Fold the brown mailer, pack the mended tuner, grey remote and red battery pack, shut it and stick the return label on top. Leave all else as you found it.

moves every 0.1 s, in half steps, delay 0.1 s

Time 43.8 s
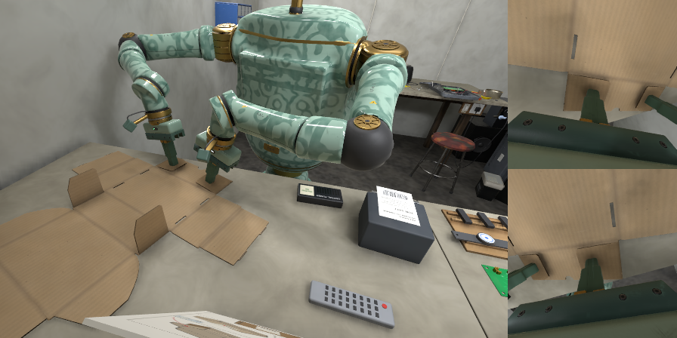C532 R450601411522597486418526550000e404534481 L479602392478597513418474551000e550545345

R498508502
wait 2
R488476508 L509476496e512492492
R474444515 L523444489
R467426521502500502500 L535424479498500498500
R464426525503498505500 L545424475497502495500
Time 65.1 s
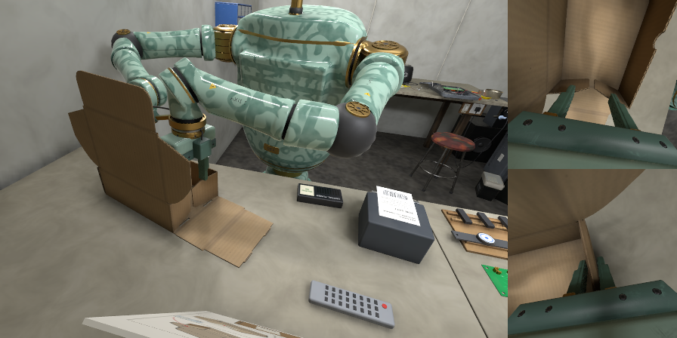C532 R425597387473590465416496554020e405531467 L473586364499600500554500584062e543541347

R496508501502502502496
R496508501502502502509
hold
hold
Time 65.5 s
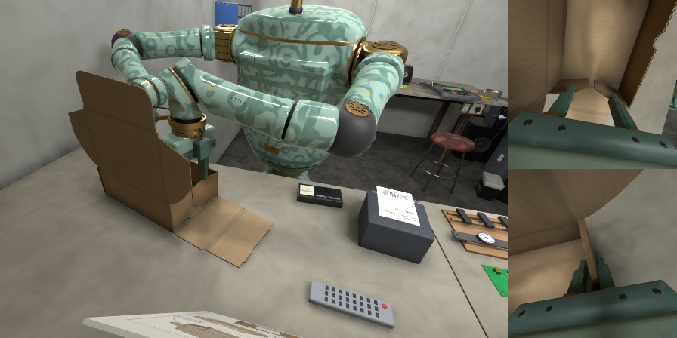C532 R425597387473590465416496554020e405531467 L473586364500600500554500584062e543541347

R494506501503500503493
R493506503
R494506501502502502500
R493508503502502502493
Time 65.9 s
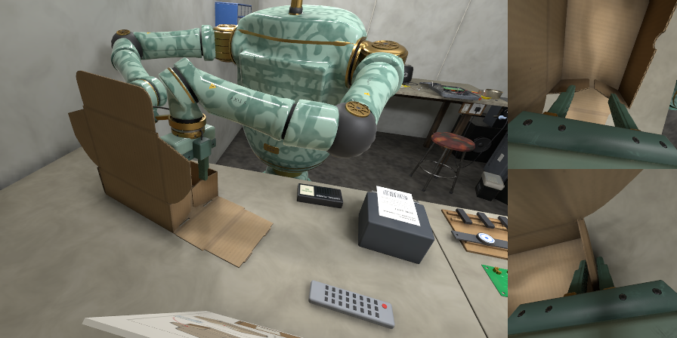C532 R425598387473590466416495553017e405531467 L473586364500600500554500584062e543541347

R493512503502502502493
R496518501
R496526501
R496530501503502503494
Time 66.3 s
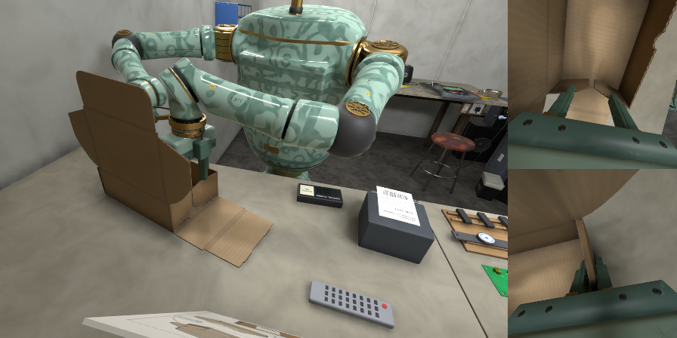C532 R425598387473590465416496553015e405531468 L473586364500600500554500584062e543541347

R496524501503502505504
R496522501503504505504
hold
hold
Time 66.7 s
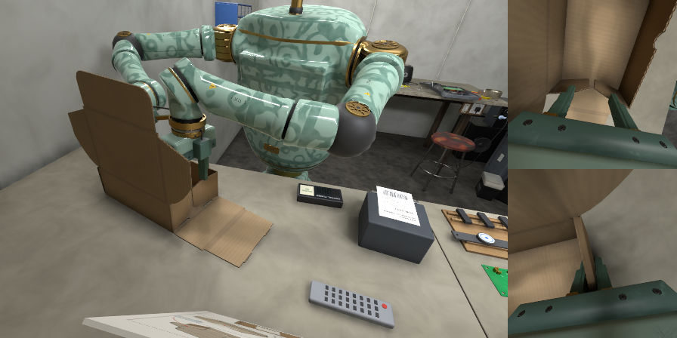C532 R424599387474590465415496553013e405532468 L473586364500600500554500584062e543541347

hold
hold
hold
hold
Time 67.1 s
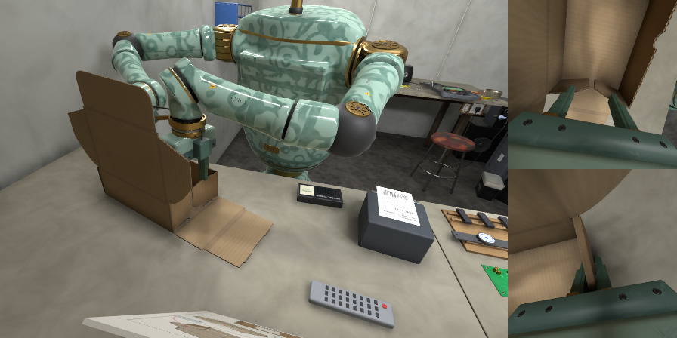C532 R424599387473590465416496554013e405532468 L473586364500600500554500584062e543541347

R498522500501502504508
R498526500
R498528500
R498528498501502504508
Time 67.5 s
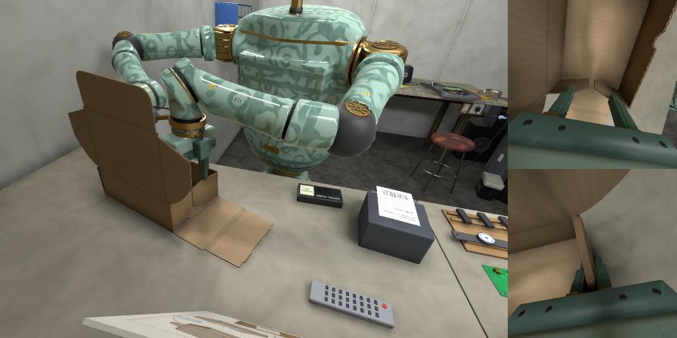C532 R424600387474590466416496554014e406532468 L473586364500600500554500584062e543541347

R498528498
R498526498499502506508
hold
R498524498497502505500
hold
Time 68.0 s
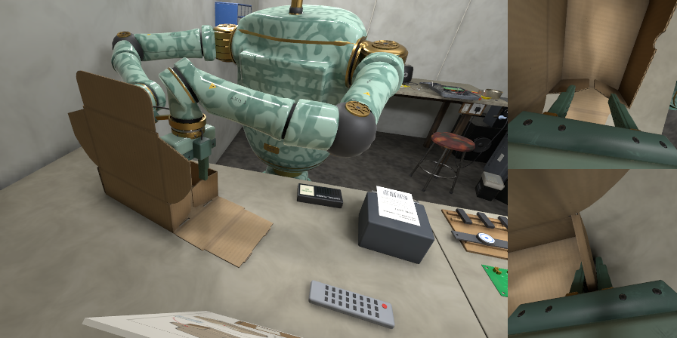C532 R424600388474591467416495553014e406532467 L473586364500600500554500584062e543541347

hold
R497520495495500503490
R497514495494498501500
R497510495492496498494
R495506495494496501495 L502512498500498500500
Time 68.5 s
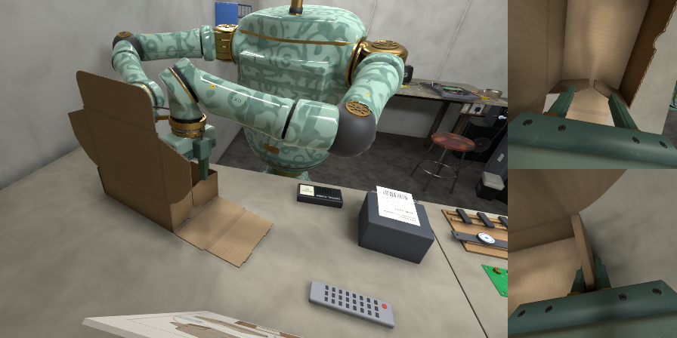C532 R425600388477591466415498553011e405532468 L473586364500600500554500584062e543541347

R495504495495498503495 L505478497500494500500
R495504495495498503495 L510444494500488498500
R496504499497500505495 L521448488500466500500
R494504499497500505500 L531478480500444500460
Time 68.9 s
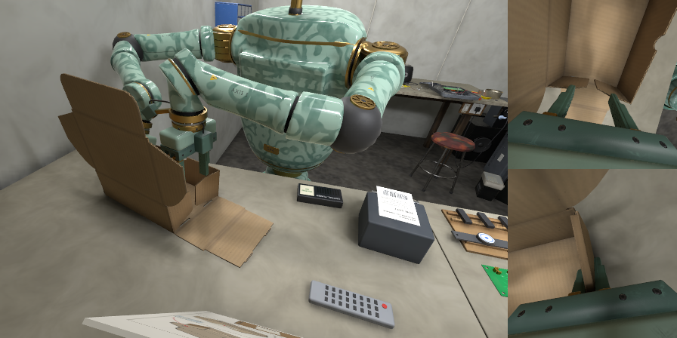C532 R425600387480591464414501551009e405533470 L475580363500600500549500587062e544535346

L532496476500436498460e535484483
R496506499 L527500479500434498460
L524500483500434500477
L524500485500434500500
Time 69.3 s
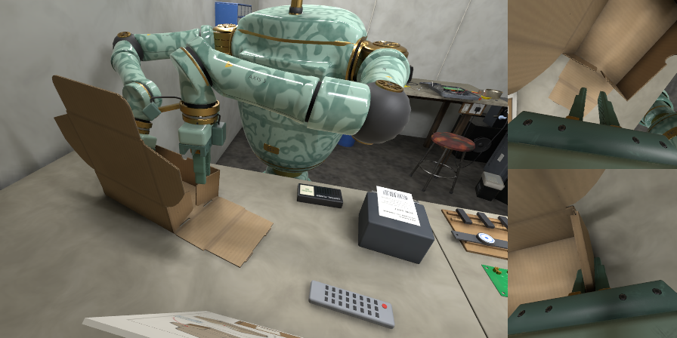C532 R425600387480591464414501551009e405532470 L481577358500600500505500600015e551530342

L524500485502434498500
L526500485502434498500
L527502481500434500500
L531506478500434500500
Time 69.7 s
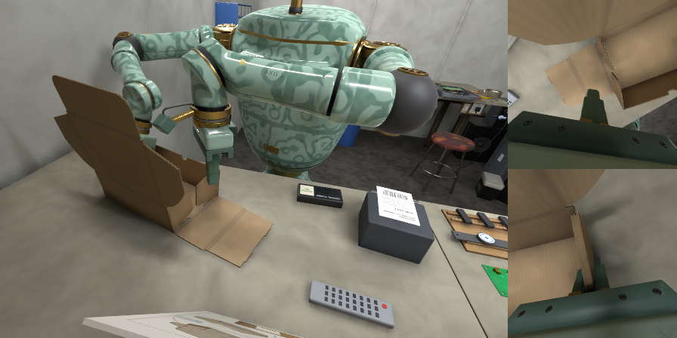C532 R425600387480591464414501551009e405532470 L487577355500600500455500589000e557525340

L543512473500436500500e546498488
L555522465500442500500
L565536457502462500500
L574546453502484498500
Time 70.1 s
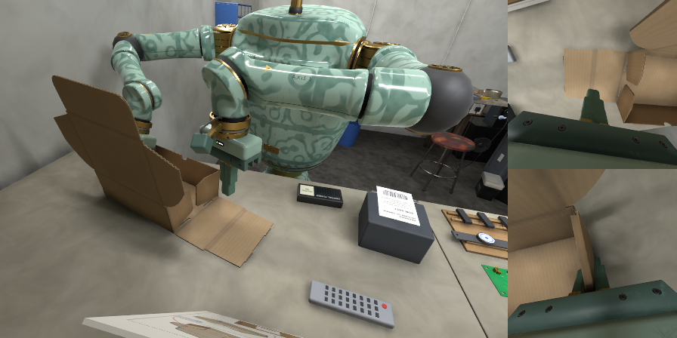C532 R425600387480591464414501551009e405532470 L496580349500600499418500558000e568523337

L578552452500496498500
L572550455
L543530473
hold
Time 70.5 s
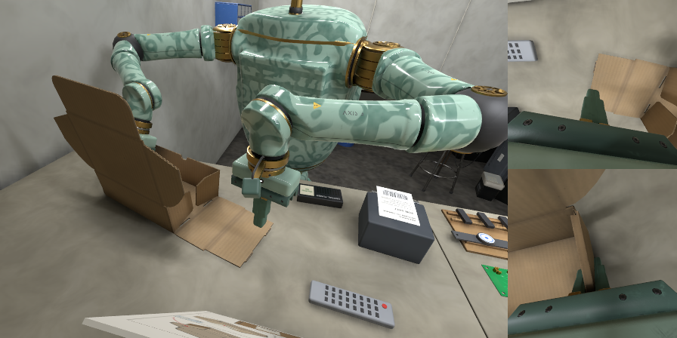C532 R425600387480591464414501551009e405532470 L513591339500600500414500552000e585530336

L500500502
L500500502
R494506499497500505506 L498498502500504500540
L481482512500526500540
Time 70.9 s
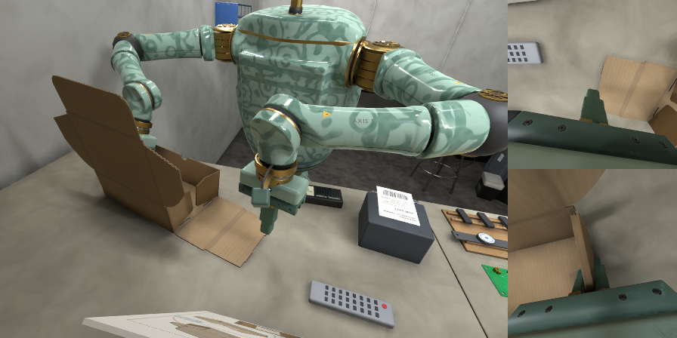C532 R425600387480591464414501551009e405532470 L515592338500600500414500552000e587530336

L461464526500552500540
L452456530498562500540
L452458530498562500533
L452462532500562500500
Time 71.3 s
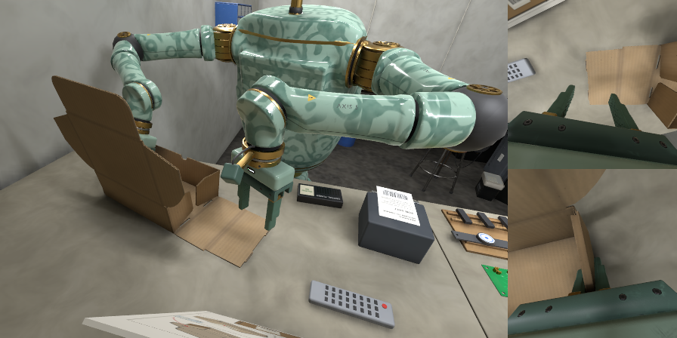C532 R425600387480591464414501551009e405532470 L508586342500600500435500576077e580528336

L452468532500562500500
L448476531500562500500
L445484535500562500500
L443494536500562500500e437520517
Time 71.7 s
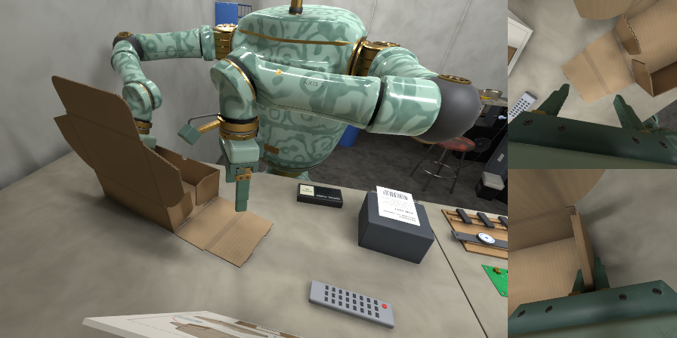C532 R425600387480591464414501551009e405532470 L497578349500600500479500598082e568526337

L439500535500562502500
L439506535500562502500
L441510534500560500500
L453522528500546500500
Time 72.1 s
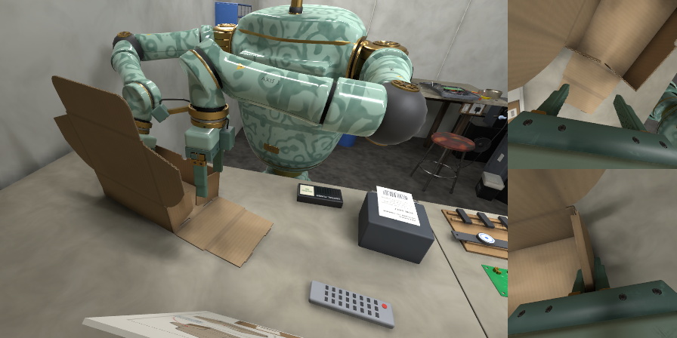C532 R425600387480591464414501551009e405532470 L483578357500600500527500596082e553531341

L469534520500530502500
L486530509500516502500
L496522501
L498516500
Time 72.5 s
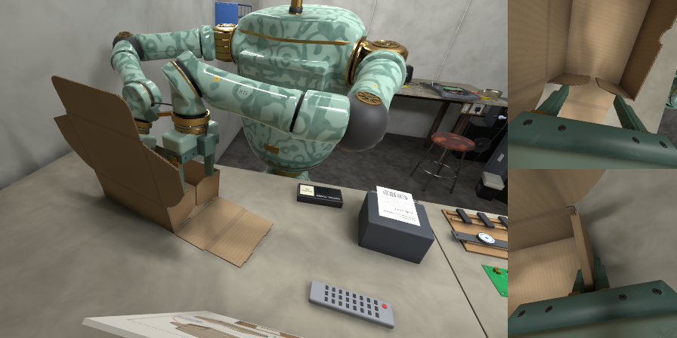C532 R425600387480591464414501551009e405532470 L476584361500600500551499586082e546536345

L500516500500498500496
L502514500
L502516498500500500496
L502516498500500500496
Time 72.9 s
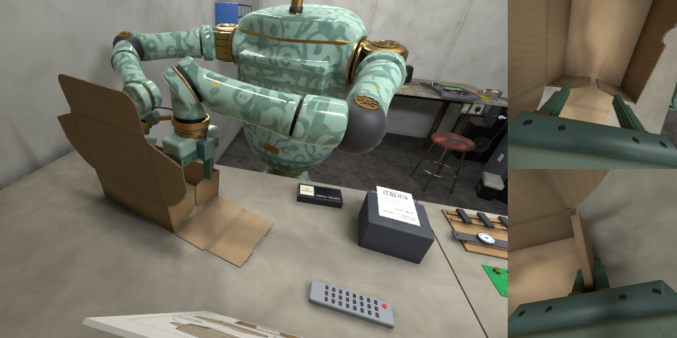C532 R425600387480591464414501551009e405532470 L476585361500600500551500586078e546538346

L502518498498500498496
L502518500498500498496
L502520500500500498496
L502520500500500498496
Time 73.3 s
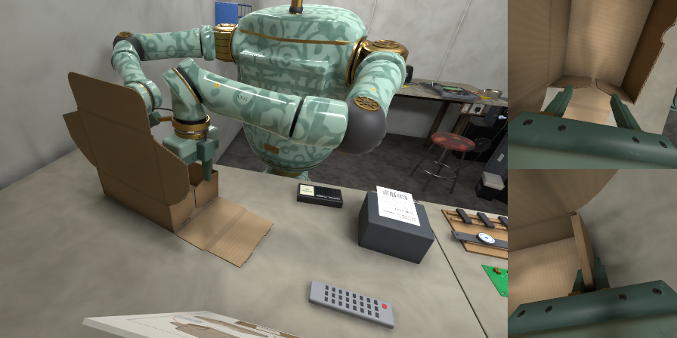C532 R425600387479591464414501551009e405532469 L476586361500600500551501586069e546538346

L502520498500498498497
L502520498
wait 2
R496512499497500503507
R498518500
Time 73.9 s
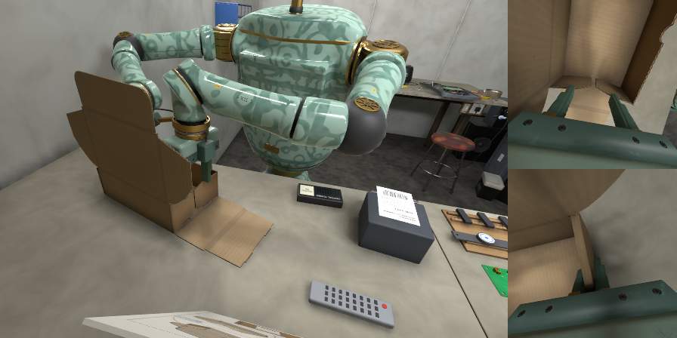C532 R425600387479591464414501551009e405532469 L476586361499600500551500586064e546538346

R500524500 L502520500500500498500
R500530500
hold
R500528500497500505507
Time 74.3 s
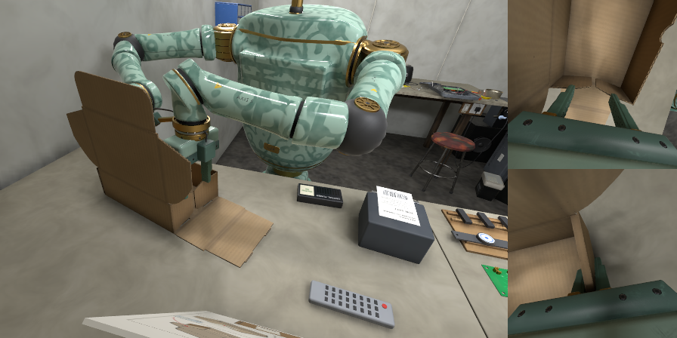C532 R425601387479591464414501551010e405533469 L476586361499600500551501586064e546539346

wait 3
R500522500
R500518500
R500514498
R500510498 L502514498
R500508498 L502480498
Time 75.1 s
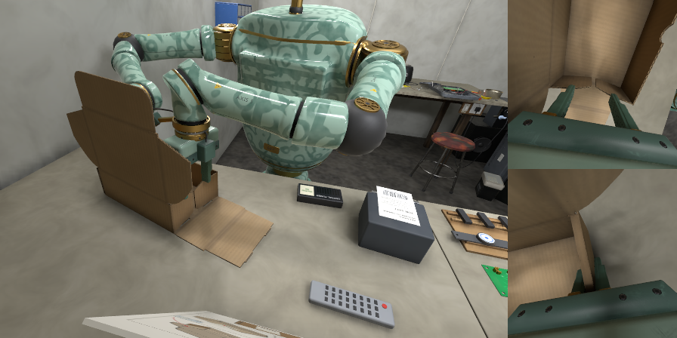C532 R425601387479591464414500551010e405533469 L476586361499600500551501586064e546539346

L502446500
L502448500
hold
hold
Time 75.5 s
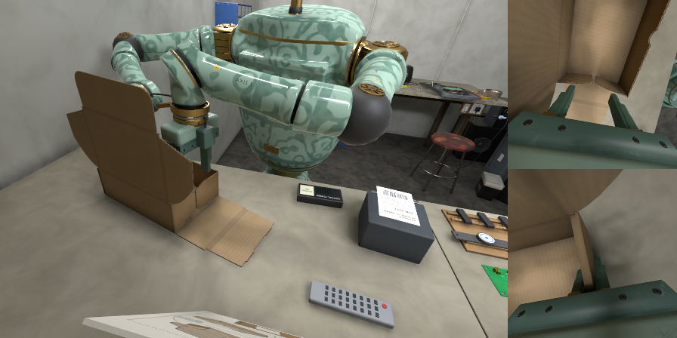C532 R425600387479591464414501551010e405533469 L476578361500600500551500586063e546532345

hold
hold
hold
L498502500
hold
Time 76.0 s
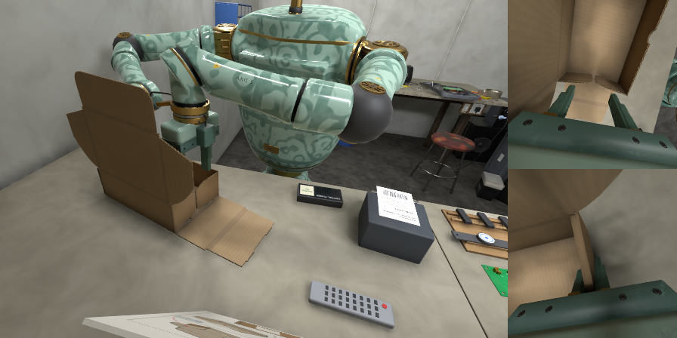C532 R425600387479591464414501551009e405533469 L476578361500600500551500586063e546532345

hold
hold
R498510500497502503490 L517498489500470500500e516498491
L533496483500442500500
L535498481500434500500
